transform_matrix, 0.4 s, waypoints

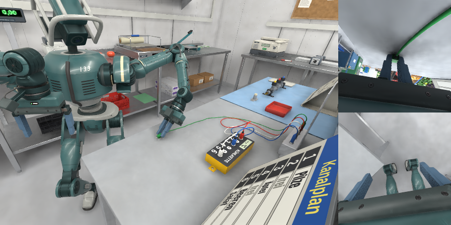R 416 8 144, 0 0 -100, 0 -100 0, 110. L 296 374 16, 42 -57 -70, 81 59 0, 14. Base. Camera 889 270 465, -85 19 -49, 19 98 6
right matrix: 1.000 0.000 0.001 0.416 0.000 -1.000 0.001 0.008 0.001 -0.001 -1.000 0.144; gripper: 0.110
left matrix: -0.414 0.805 0.424 0.296 0.568 0.593 -0.571 0.374 -0.712 0.005 -0.703 0.016; gripper: 0.014
base: 0.000 0.000 0.000

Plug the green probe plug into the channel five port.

right matrix: 1.000 0.000 0.000 0.416 0.000 -1.000 0.000 0.008 0.000 0.000 -1.000 0.144
left matrix: -0.182 0.918 0.353 0.327 0.868 0.318 -0.381 0.420 -0.462 0.237 -0.855 0.074; gripper: 0.000
